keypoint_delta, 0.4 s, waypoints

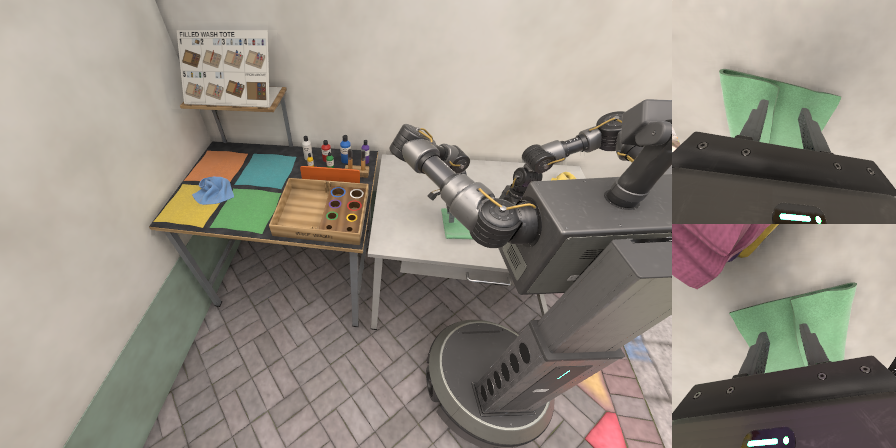R 640 1028 936, -14 99 -2, -11 -3 -99, 43. L 430 1028 948, 13 99 -6, 11 4 99, 43. Base. Camera 1855, -4 74 67, 100 6 0

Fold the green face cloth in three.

R511502537500501492501499501 L504502545498502491499500500
